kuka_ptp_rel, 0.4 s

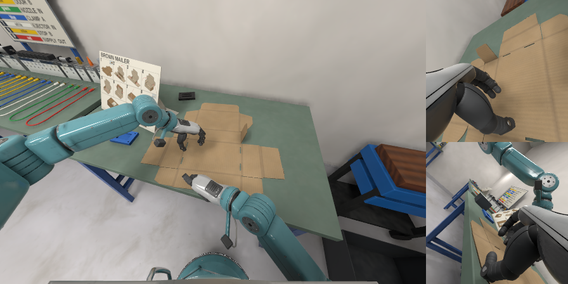R joints 3 11 -40 129 19 -46 -18, 369 64 845, 37 43 -82, 44 70 57, 22, tips 17 21 107, 17 73 107, 6 44 75. L joints 79 38 -76 99 75 -55 -5, 531 82 872, 2 0 -100, -47 88 -1, 52, tips 15 -13 124, 21 -80 125, 4 -80 126. Torso joints 250. Base. Head 0 49. Camera 169 0 1302, 66 0 -75, 0 -100 0

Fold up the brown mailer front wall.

R: PTP_REL {A1 -1.13, A2 -7.19, A3 -6.66, A4 -6.09, A5 -10.48, A6 2.29, A7 2.46}
L: PTP_REL {A1 0.03, A2 -0.07, A3 -0.02, A4 -0.04, A5 -0.03, A6 -0.03, A7 0.05}
L: GRIP(51.9)
